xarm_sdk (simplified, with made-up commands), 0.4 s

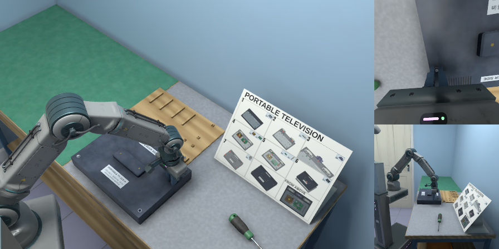R 109 -529 65, 0 0 -100, 89 45 0, 8. Base. Camera -691 -348 1286, 63 -19 -75, -29 -96 -1
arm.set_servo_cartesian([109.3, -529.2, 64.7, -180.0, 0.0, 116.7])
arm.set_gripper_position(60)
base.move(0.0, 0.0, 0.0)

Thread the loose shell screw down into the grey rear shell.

arm.set_servo_cartesian([109.2, -529.4, 64.6, -180.0, 0.0, 115.2])
arm.set_gripper_position(176)
